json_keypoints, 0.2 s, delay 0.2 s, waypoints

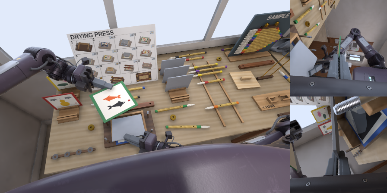R 280 26 886, 57 79 -24, -39 0 -92, 3. L 450 58 1012, -46 -87 -15, -8 -13 99, 2. Base. Head -12 59. Camera 121 -14 1457, 50 -10 -86, -20 -98 0
{"right": {"points": [211.5, -68.4, 914.9, 284.2, 25.9, 896.3, 275.2, 25.8, 874.9]}, "left": {"points": [505.6, 162.7, 1029.4, 449.1, 56.6, 1022.2, 450.8, 59.3, 1000.9]}, "base": [0.0, 0.0, 0.000], "head": [-0.202, 1.030]}

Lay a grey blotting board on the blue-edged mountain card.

{"right": {"points": [211.5, -68.4, 909.0, 283.6, 25.9, 888.8, 275.8, 25.8, 870.4]}, "left": {"points": [505.5, 163.5, 1030.0, 448.9, 57.6, 1021.6, 450.6, 60.1, 1001.9]}, "base": [0.1, 0.0, 0.000], "head": [-0.199, 1.027]}
